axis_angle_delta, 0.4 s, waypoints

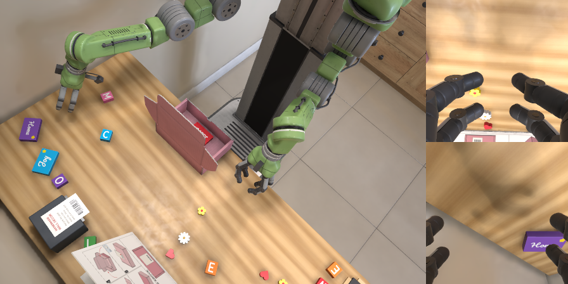R 692 -387 93, 28 -25 -93, 67 74 0, 107, tips 19 -62 146, 18 62 147, -18 61 147, -18 -61 146. L 482 261 141, 31 1 -95, -2 100 0, 28, tips 18 22 147, 18 -22 146, -18 -22 146, -18 22 146. Base. Camera 915 355 1140, -40 -24 -89, -70 70 13

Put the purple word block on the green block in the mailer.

right position: 0.6 0.0 -0.4; rotation: -0.07 1.00 0.02 0.3; gripper: 10.7; thumb: 0.0 0.1 0.0; index: 0.0 0.0 0.0; middle: 0.0 0.0 0.0; ring: 0.0 0.0 0.0
left position: 0.6 0.0 -0.3; rotation: -0.02 1.00 -0.02 0.4; gripper: 2.8; thumb: 0.0 0.0 0.0; index: 0.0 0.0 0.0; middle: 0.0 0.0 0.0; ring: 0.0 0.0 0.0
base: 7.5 0.2 0.0
